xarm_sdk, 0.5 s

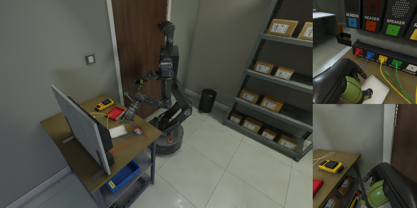R 322 95 121, 38 59 -71, 85 -53 0, 19, tips 15 23 124, 15 71 125, 6 43 74, -10 41 66, -21 39 59. L 351 592 125, 63 0 -78, 4 -100 3, 16, tips 15 -25 124, 15 -69 125, 7 -43 74, -10 -40 66, -21 -39 59. Base. Camera 58 1402 909, 3 -80 -60, -100 -6 3
right.set_servo_cartesian([322.0, 95.1, 121.1, 179.6, -44.6, 58.1])
right.set_gripper_position(166)
right.move_thumb(14.9, 23.4, 124.0)
right.move_index(15.1, 71.0, 125.3)
right.move_middle(6.0, 43.3, 74.1)
right.move_ring(-9.8, 40.5, 65.7)
right.move_little(-21.3, 38.7, 59.4)
left.set_servo_cartesian([351.5, 591.7, 124.8, 177.6, -38.8, 3.6])
left.set_gripper_position(144)
left.move_thumb(14.8, -24.8, 124.3)
left.move_index(15.0, -69.1, 125.4)
left.move_middle(6.7, -43.1, 74.3)
left.move_ring(-9.8, -40.4, 65.6)
left.move_little(-21.0, -38.7, 59.3)
base.move(0.0, 0.0, 0.0)

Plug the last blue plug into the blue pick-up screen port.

right.set_servo_cartesian([321.7, 95.0, 121.1, 179.6, -44.6, 58.1])
right.set_gripper_position(163)
right.move_thumb(15.0, 23.5, 123.8)
right.move_index(14.7, 70.8, 124.9)
right.move_middle(5.9, 43.5, 74.5)
right.move_ring(-9.9, 40.5, 65.7)
right.move_little(-20.6, 38.9, 58.7)
left.set_servo_cartesian([330.5, 536.0, 118.6, 177.7, -38.2, -18.5])
left.move_thumb(14.4, -24.7, 124.4)
left.move_index(14.8, -68.7, 125.4)
left.move_middle(6.6, -43.2, 74.5)
left.move_ring(-9.8, -40.4, 65.4)
left.move_little(-20.7, -38.7, 59.3)
